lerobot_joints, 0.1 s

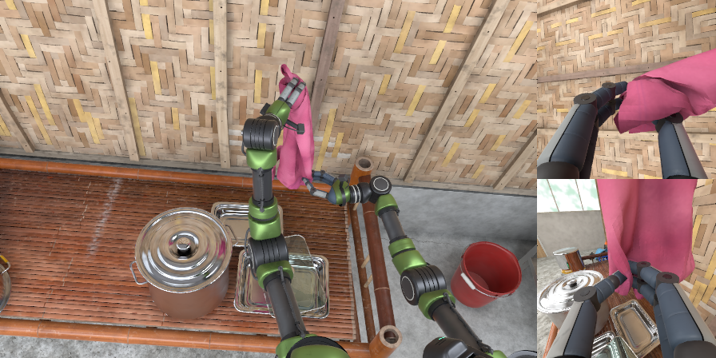R joints -16 59 36 87 -89 5, 774 202 529, 42 91 -4, 91 -42 3, 0, tips 0 -5 146, 12 5 147, -12 4 148. L joints 16 72 87 29 -100 -29, 808 281 899, 87 -46 17, 26 15 -95, 0, tips 0 7 145, 12 -5 147, -12 -4 147. Torso joints 448. Camera -176 384 1783, 60 -3 -80, 4 -100 7
{"right_j1.pos": -16.0, "right_j2.pos": 59.1, "right_j3.pos": 36.1, "right_j4.pos": 87.1, "right_j5.pos": -89.2, "right_j6.pos": 5.4, "right_grip.pos": 0, "right_thumb_x.pos": 0.0, "right_thumb_y.pos": -4.7, "right_thumb_z.pos": 145.9, "right_index_x.pos": 11.5, "right_index_y.pos": 4.7, "right_index_z.pos": 146.7, "right_middle_x.pos": -11.5, "right_middle_y.pos": 4.4, "right_middle_z.pos": 147.5, "left_j1.pos": 16.3, "left_j2.pos": 71.7, "left_j3.pos": 86.6, "left_j4.pos": 29.1, "left_j5.pos": -99.9, "left_j6.pos": -28.6, "left_grip.pos": 0, "left_thumb_x.pos": 0.0, "left_thumb_y.pos": 7.2, "left_thumb_z.pos": 145.1, "left_index_x.pos": 11.5, "left_index_y.pos": -5.4, "left_index_z.pos": 147.1, "left_middle_x.pos": -11.5, "left_middle_y.pos": -4.3, "left_middle_z.pos": 146.6, "t1.pos": 448.0}

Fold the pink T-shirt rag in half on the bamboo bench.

{"right_j1.pos": -15.0, "right_j2.pos": 52.6, "right_j3.pos": 50.4, "right_j4.pos": 79.8, "right_j5.pos": -87.5, "right_j6.pos": 9.3, "right_grip.pos": 0, "right_thumb_x.pos": 0.0, "right_thumb_y.pos": 25.8, "right_thumb_z.pos": 125.8, "right_index_x.pos": 11.5, "right_index_y.pos": -17.6, "right_index_z.pos": 133.6, "right_middle_x.pos": -11.5, "right_middle_y.pos": -21.1, "right_middle_z.pos": 132.9, "left_j1.pos": 16.5, "left_j2.pos": 70.0, "left_j3.pos": 88.0, "left_j4.pos": 27.6, "left_j5.pos": -101.2, "left_j6.pos": -27.7, "left_grip.pos": 0, "left_thumb_x.pos": 0.0, "left_thumb_y.pos": -22.5, "left_thumb_z.pos": 126.2, "left_index_x.pos": 11.5, "left_index_y.pos": 19.7, "left_index_z.pos": 132.9, "left_middle_x.pos": -11.5, "left_middle_y.pos": 18.5, "left_middle_z.pos": 133.2, "t1.pos": 448.0}
